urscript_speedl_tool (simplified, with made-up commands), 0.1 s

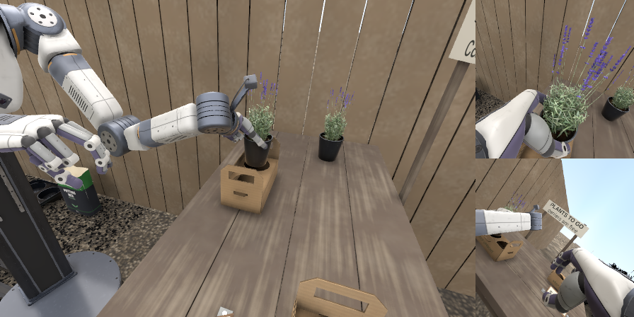R -236 208 319, 54 84 2, 84 -54 4, 46, tips 15 17 124, 24 78 125, 6 77 125, -10 40 66, -22 39 60. L 59 276 621, 68 68 27, 35 2 -94, 78, tips 15 -2 124, 23 -97 127, 6 -92 126, -10 -43 56, -22 -42 51. Base. Camera 1241, 1 48 87, 100 -2 0

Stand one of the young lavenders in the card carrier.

right: speedl(in_tool([0.000, 0.000, 0.000, 0.00, 0.00, 0.00]), a=5)
right: rq_move(133)
right: set_thumb([0.000, 0.000, 0.000])
right: set_index([0.000, 0.000, 0.000])
right: set_middle([0.000, 0.000, 0.000])
right: set_ring([0.000, 0.000, 0.000])
right: set_little([0.000, 0.000, 0.000])
left: speedl(in_tool([-0.053, 0.002, 0.052, 0.00, 0.00, 0.00]), a=5)
left: rq_move(88)
left: set_thumb([0.000, 0.000, 0.000])
left: set_index([0.000, 0.000, 0.000])
left: set_middle([0.000, 0.000, 0.000])
left: set_ring([0.000, 0.000, 0.000])
left: set_little([0.000, 0.000, 0.000])
set_base([0.000, 0.000, 0.00])
